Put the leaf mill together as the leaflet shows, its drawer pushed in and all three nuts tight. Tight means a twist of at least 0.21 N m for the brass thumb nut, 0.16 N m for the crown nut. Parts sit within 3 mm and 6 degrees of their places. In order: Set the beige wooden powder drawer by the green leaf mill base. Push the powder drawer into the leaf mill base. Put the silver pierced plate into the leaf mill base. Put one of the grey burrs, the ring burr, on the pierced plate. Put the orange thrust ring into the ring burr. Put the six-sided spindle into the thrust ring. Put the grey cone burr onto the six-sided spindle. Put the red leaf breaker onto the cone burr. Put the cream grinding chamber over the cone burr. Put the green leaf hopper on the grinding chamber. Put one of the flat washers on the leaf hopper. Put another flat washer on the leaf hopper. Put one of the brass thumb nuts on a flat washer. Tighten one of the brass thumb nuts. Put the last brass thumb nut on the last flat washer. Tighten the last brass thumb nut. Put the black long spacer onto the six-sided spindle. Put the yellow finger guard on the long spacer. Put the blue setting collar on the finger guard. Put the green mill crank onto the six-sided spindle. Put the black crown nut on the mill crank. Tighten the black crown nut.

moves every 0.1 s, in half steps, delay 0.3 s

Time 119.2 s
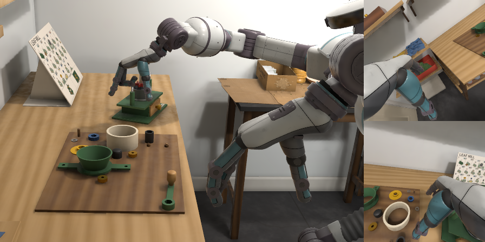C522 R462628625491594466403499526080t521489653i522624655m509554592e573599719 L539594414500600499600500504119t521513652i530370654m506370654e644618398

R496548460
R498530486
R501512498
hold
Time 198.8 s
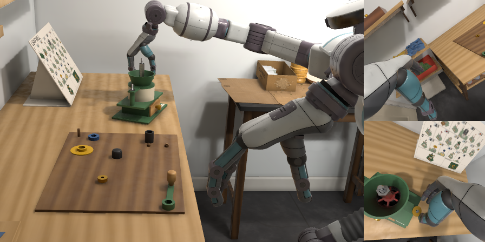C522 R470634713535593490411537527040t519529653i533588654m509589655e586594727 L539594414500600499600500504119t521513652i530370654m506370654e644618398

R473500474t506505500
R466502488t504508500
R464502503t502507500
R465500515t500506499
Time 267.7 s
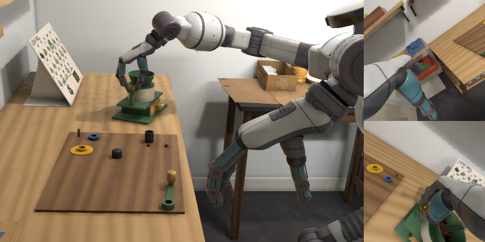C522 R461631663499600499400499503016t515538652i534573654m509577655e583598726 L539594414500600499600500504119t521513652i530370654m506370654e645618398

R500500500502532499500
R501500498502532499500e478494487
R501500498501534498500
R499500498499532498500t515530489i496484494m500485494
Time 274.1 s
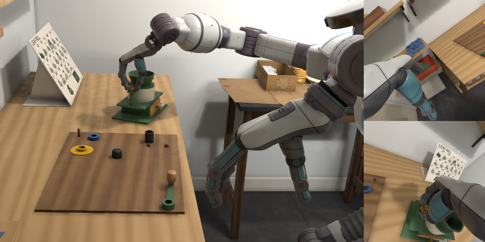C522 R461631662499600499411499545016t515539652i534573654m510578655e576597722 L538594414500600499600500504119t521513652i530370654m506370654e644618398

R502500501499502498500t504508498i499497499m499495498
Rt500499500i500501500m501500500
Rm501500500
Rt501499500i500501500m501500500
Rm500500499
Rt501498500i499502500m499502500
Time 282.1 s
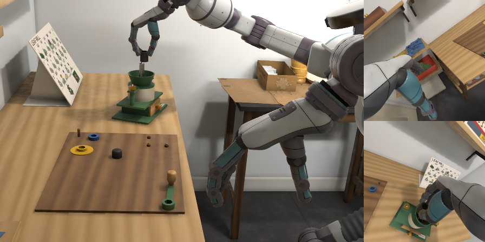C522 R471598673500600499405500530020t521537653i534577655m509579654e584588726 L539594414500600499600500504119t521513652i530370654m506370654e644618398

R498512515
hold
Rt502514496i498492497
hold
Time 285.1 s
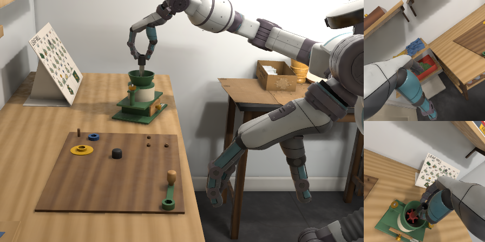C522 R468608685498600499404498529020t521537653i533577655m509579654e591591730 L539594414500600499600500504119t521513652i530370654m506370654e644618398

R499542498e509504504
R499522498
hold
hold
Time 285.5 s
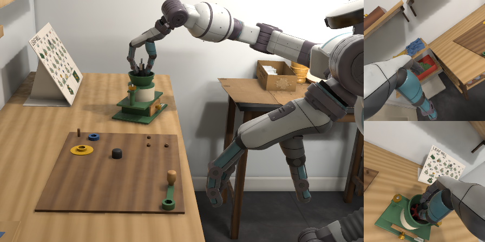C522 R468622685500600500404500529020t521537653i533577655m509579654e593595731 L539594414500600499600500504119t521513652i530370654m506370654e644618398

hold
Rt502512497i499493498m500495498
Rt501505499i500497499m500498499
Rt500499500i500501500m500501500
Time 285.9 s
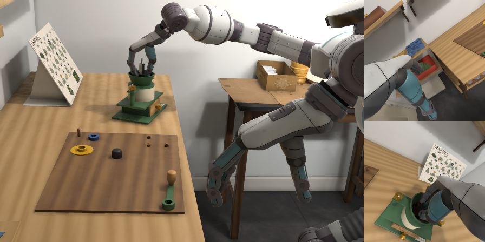C522 R468625685500600500404500529020t521537653i533577655m509579654e594595731 L539594414500600499600500504119t521513652i530370654m506370654e644618399

hold
Rt500499500m500501500
Ri500501500m500501500
Rt500498500i500502500m500502500
Rt500496500i500505500m500505500
Ri500504500
Rt500498500i500502500m500505500
hold
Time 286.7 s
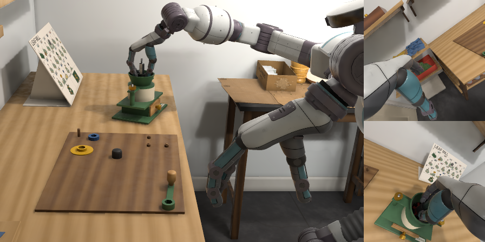C522 R468625685500600500404500529026t521534653i534580655m509581654e594595731 L539594414500600499600500504119t521513652i530370654m506370654e644618399

Rm500505501
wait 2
R499476502
R499448502
R498418501i500501500m500501501
R499406498m500497500
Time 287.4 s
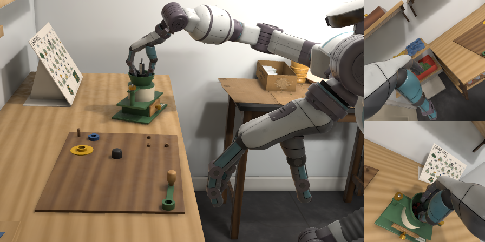C522 R468624685500600500404499529031t521532653i534583655m509584654e594595731 L539594414500600499600500504119t521513652i530370654m506370654e644618399

R501412498
R502436499e483478492
R500468500e495482497
R498488501e498492499
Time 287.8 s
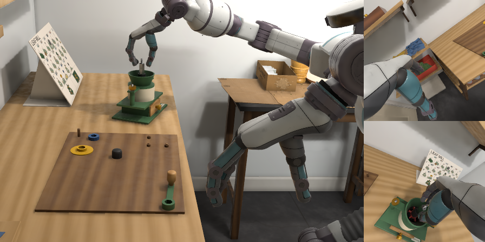C522 R468610685500600500404499529033t521532653i534584655m509587655e591592730 L539594414500600499600500504119t521513652i530370654m506370654e644618399

hold
hold
hold
Rt500499500i500502500m500499499
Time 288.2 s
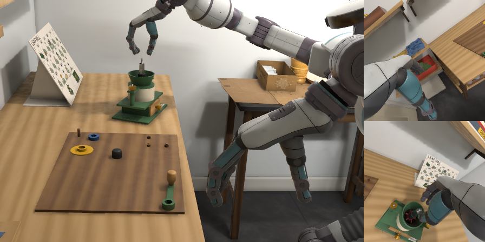C522 R468601685500600500404500529032t521532653i534584655m509584655e589588729 L539594414500600499600500504119t521513652i530370654m506370654e644618398

Rt500490502i498513503m499489493
Rt500474502i495529502m498477473
Rt501465501i494534500m499471451
Rt501466497i492530496m500483451
Rt500477496i492518495m501494468
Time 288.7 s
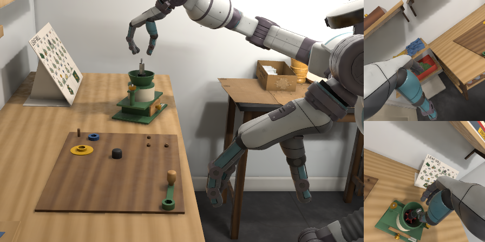C522 R468602685500600500404500529038t521526655i533592657m508578650e589589729 L539594414500600499600500504119t521513652i530370654m506370654e644618398

Rm501500487
Rm501500495
hold
R495506489498500501500t500503501i499497501
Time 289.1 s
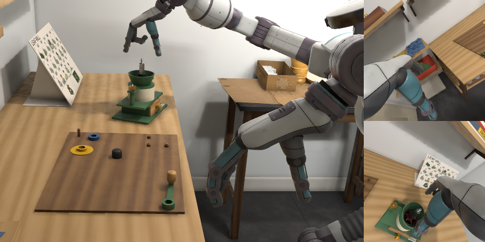C522 R468602685500600500404500529080t522490653i524626654m508554598e589589729 L539594414500600499600500504119t521513652i530370654m506370654e644618398

R487518466496498501500t500507501i500493500
R476532440492498502500t500510501i500491500
R467544420490498503500t500511500i500490499
R461550407490498503500t500510500i500491500
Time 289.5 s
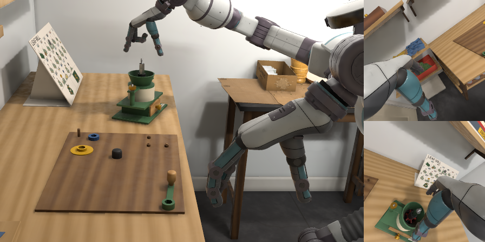C522 R468602684500600500404500529082t521486652i521624654m509554593e588589729 L539594414500600499600500504119t521513652i530370654m506370654e644618398

R460552403490498503500t500510500i500490500e454514473
R462550402490498503500t500510500i500489495e453514471
R461548405489498505500t500510499i501489489e455516470
R460550403489498505500t500510494i502490485
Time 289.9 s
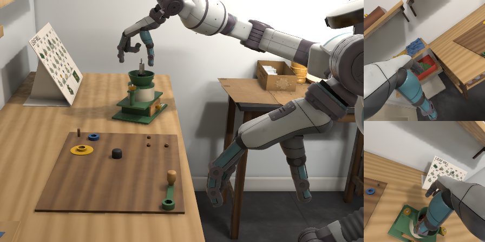C522 R462610669498600494404500528063t521500653i521612654m509554593e581592725 L539594414500600499600500504119t521513652i530370654m506370654e644618398

R460548403488498503500t502512486i503492486
R460550403490498503500t503511482i502497492
R458548403490498503500t502507486i501497496e447524454
R460550403491498504500t500504493i500497499e451522455
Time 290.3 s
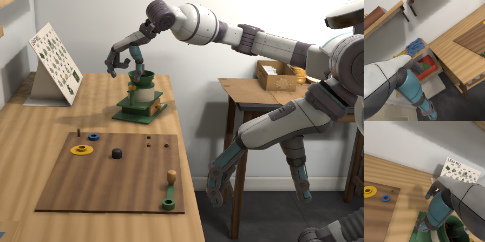C522 R454620649497599487404500527042t521513652i523596644m509554593e571595718 L539594414500600499600500504119t521513652i530370654m506370654e644618398

R460546403489498505500t500504498e452524452
R461550405489498505500e454530450
R460548403489498505500t500501501i500497499m500500499e453530446
R460550403490498503500t500498500i500500499m499500500e454530444
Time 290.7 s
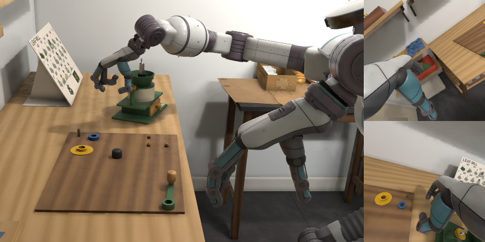C522 R446630629496598480403501525028t524524634i525591635m509554593e560600709 L539594414500600499600500504119t521513652i530370654m506370654e644618398

R460550403490498503500t500501500e455532439
R461552405491498504500t500501499i500501500e457534437
R462556409491498504500e463536439
R468560426491498504500m501500500e472536449
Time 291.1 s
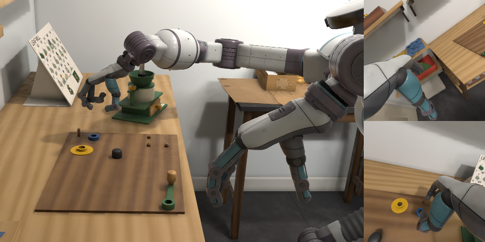C522 R438639609494596473403501523025t524526634i525588635m509554592e550606697 L539594414500600499600500504119t521513652i530370654m506370654e644618398

R479558452e485532467
R491544480
R498522494
hold
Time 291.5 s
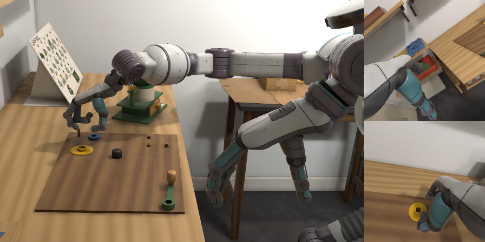C522 R430650590494594467402501521024t524527633i525589635m508554593e542612685 L539594414500600499600500504119t521513652i530370654m506370654e644618398

hold
hold
R498520501
R499536502
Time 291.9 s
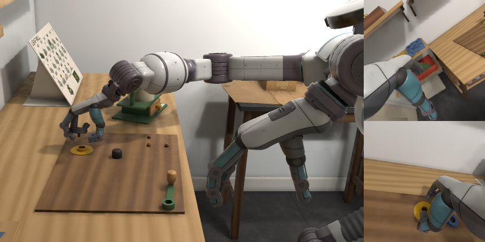C522 R429656588493594466402500522024t524527633i525589635m509554593e542616683 L539594414500600499600500504119t521513652i530370654m506370654e644618398

R501542502
R501528502
R500516500
hold
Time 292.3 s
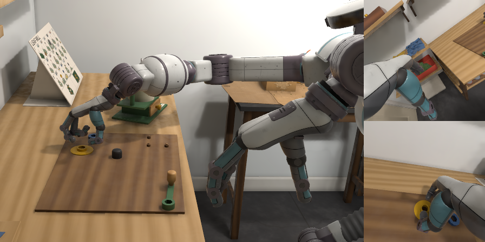C522 R429660588493594466402500522024t524527633i525589635m509554593e542617683 L539594414500600499600500504119t521513652i530370654m506370654e644618398

hold
Rt500502500i500499500
Rt500505500i500495501
Rt500508500i501492501
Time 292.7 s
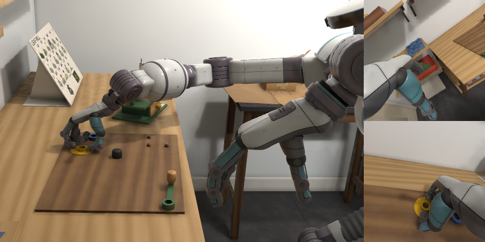C522 R429664588493594466402500522024t524527633i525589635m509554593e542620682 L539594414500600499600500504119t521513652i530370654m506370654e644618398

Rt500511500i501490500
Ri501489500
Rt500497499i500498499
Rt501499498i501495497m500500497
Rt501504496i502492495m500499496
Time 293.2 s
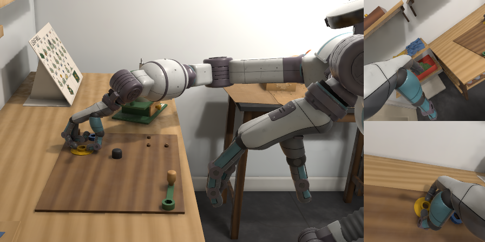C522 R429664588493594466402500522014t524534634i526582636m509554593e542620682 L539594414500600499600500504119t521513652i530370654m506370654e644618398

R500500500t501508497
R500498500t501510497i502490497m500500496
R500496500m500500496
R500492500t500510496i501489496m500500496
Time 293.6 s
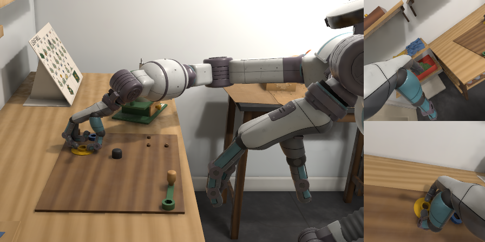C522 R429664588493594466402500522013t525533633i526579635m509554590e542620682 L539594414500600499600500504119t521513652i530370654m506370654e644618398

R500490500m500500496
R500486500
R500486500t501510496m500500496e499488502
R500490500
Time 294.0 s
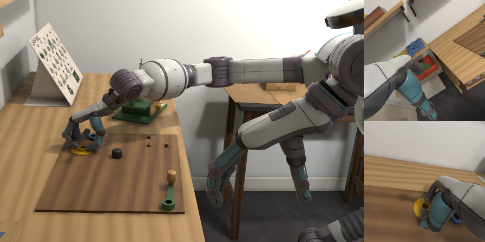C522 R429663588493594466402500522012t525534633i527579636m509554586e542619683 L539594414500600499600500504119t521513652i530370654m506370654e644618398

Rm500501497
hold
hold
R500490500
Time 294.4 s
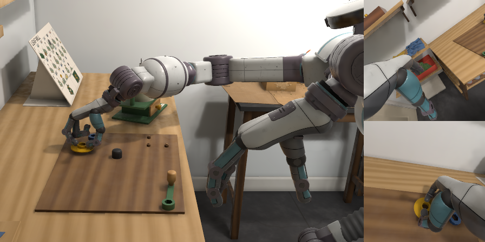C522 R429660588493594466402500522012t524534634i526579636m509554581e542618683 L539594414500600499600500504119t521513652i530370654m506370654e644618398

R500480500
R500472500
R501468502
R502458508
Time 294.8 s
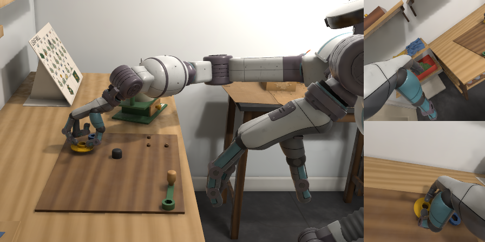C522 R429659588493594466402500522013t524534634i526579636m509555580e542617683 L539594414500600499600500504119t521513652i530370654m506370654e644618398

R507450519e504474515
R519446549500498500500e521470542
R531446579e540472566
R536448598499498498500e551476576
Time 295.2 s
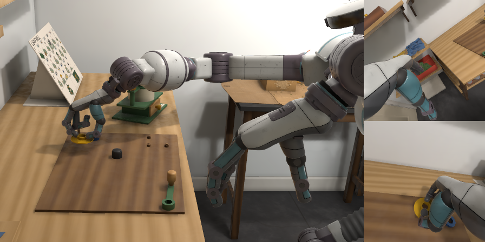C522 R429652589492594466402500522013t524534634i526579636m509555580e542615683 L539594414500600499600500504119t521513652i530370654m506370654e644618398

R536448600499496498500e554478573
R536448598499496498500e555476568
R538448598499496498500e559474567
R539444595
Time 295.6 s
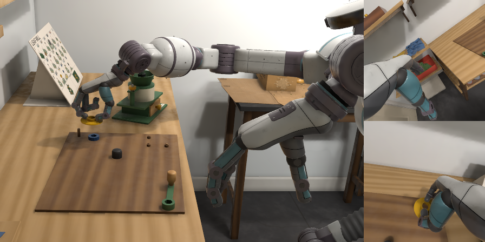C522 R436640607493594466402500520013t524534634i526579636m509555580e551608698 L539594414500600499600500504119t521513652i530370654m506370654e644618398

R539442595499496496500
R537442596
R537440596498496499500
R537442594498496499500e558472547
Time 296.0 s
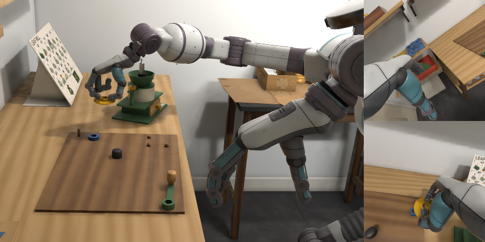C522 R443630624493594466402500518013t524534634i526579636m509555580e560605708 L539594414500600499600500504119t521513652i530370654m506370654e644618398

R537442594
R537444596499496498500
R540446597
R540454599499496498500
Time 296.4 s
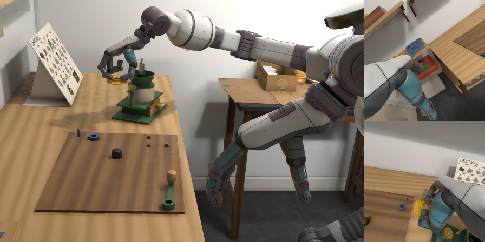C522 R450619643495593464401501516013t524534634i526579636m509555580e572600718 L539594414500600499600500504119t521513652i530370654m506370654e644618398

R541462601
R541470603499496496500e562484531
R539478603
R536488590499498498500
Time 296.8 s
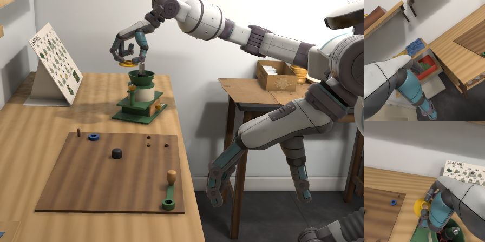C522 R459608663496593464401501514013t524534634i526579636m509555580e583597726 L539594414500600499600500504119t521513652i530370654m506370654e644618398

R528504569499498498500
R514512540
R504514514
R500510500
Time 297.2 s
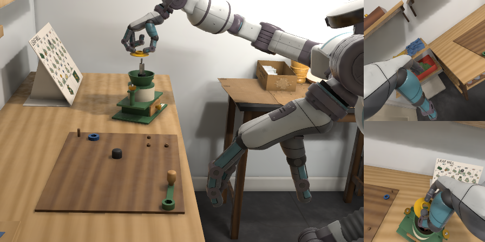C522 R467605683498593464401503512013t524534634i526579636m509555580e597595733 L539594414500600499600500504119t521513652i530370654m506370654e644618399

hold
hold
hold
hold
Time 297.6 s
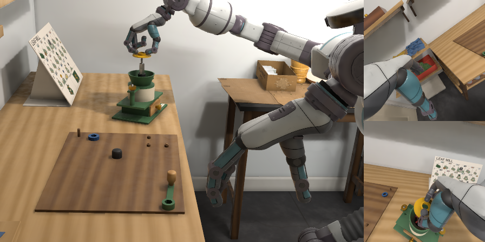C522 R467607685499593464401503512013t524534634i526579636m509555580e598595733 L539594414500600499600500504119t521513652i530370654m506370654e644618398

R500508500
R500514500
R500518500
R500516500
R500516500
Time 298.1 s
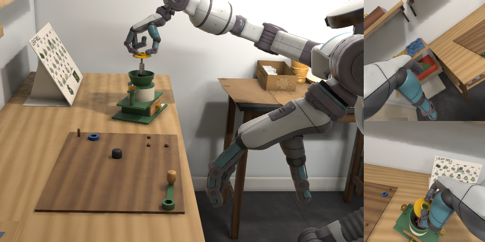C522 R468608685499593464401503512013t524534634i526579636m509555580e598595733 L539594414500600499600500504119t521513652i530370654m506370654e644618398

R500516500
R500516500501500502500
R500516500
R500514500
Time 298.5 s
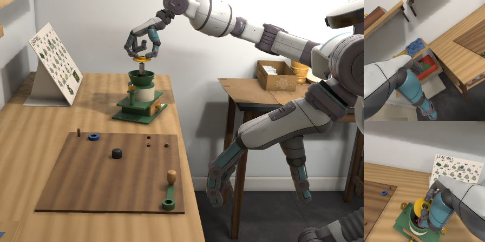C522 R468611685499593464401503512013t524534634i526579636m509555580e599596733 L539594414500600499600500504119t521513652i530370654m506370654e644618398

R500512500
R500510500
R500508500
hold
